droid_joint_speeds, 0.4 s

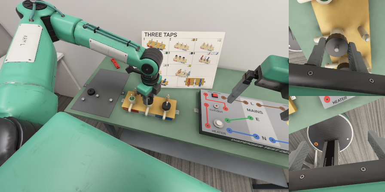R joints 114 45 -84 127 -63 97 -95, 395 -155 288, 0 0 -100, 0 -100 0, 110. L joints 103 43 -109 128 92 -77 160, 434 156 89, -1 0 -100, 97 -22 -1, 40. Torso joints 615. Base. Head 25 52. Camera 123 32 544, 55 26 -79, 43 -90 0

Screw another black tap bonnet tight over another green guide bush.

[0.00, 0.00, 0.00, -0.01, 0.00, 0.00, -0.01, 0.00, -0.03, -0.01, -0.01, -0.01, -0.04, 0.02, 0.00, 0.72, 0.000, 0.000, 0.000, 0.000, 0.00, 0.00]
